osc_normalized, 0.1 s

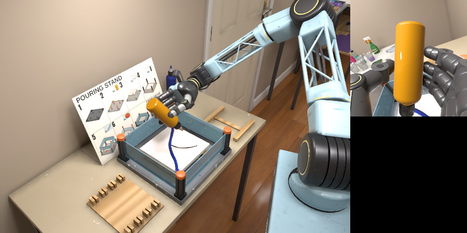R 581 -159 240, 22 97 -9, 86 -23 -45, 45, tips 0 -35 176, 30 34 178, 0 34 178, -30 32 178. Base. Camera 251 622 897, 27 -73 -62, -94 -35 0

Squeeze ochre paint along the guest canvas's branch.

[-0.008, 0.043, -0.050, -0.020, -0.180, 0.047, 0.60, 0.000, 0.000, 0.000, 0.000, 0.000, 0.000, 0.000, 0.000, 0.000, 0.000, 0.000, 0.000, 0.000, 0.000, 0.000]
